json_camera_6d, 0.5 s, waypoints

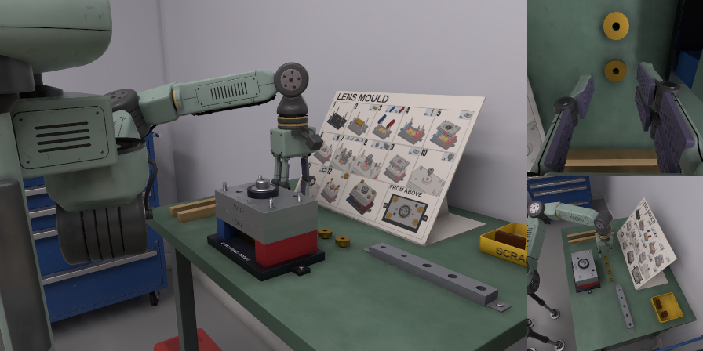R 65 44 946, 3 97 24, -84 15 -51, 44. Base. Camera 1188, -4 -97 -24
{"arm": {"position": [0.065, 0.044, 0.946], "rotation": [0.535, 0.187, -0.824, -0.845, 0.154, -0.513], "gripper": 0.044}, "base": [0.000, 0.000, 0.000]}

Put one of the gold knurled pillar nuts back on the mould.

{"arm": {"position": [0.067, 0.084, 0.954], "rotation": [0.535, 0.187, -0.824, -0.844, 0.157, -0.513], "gripper": 0.044}, "base": [0.000, 0.000, 0.000]}
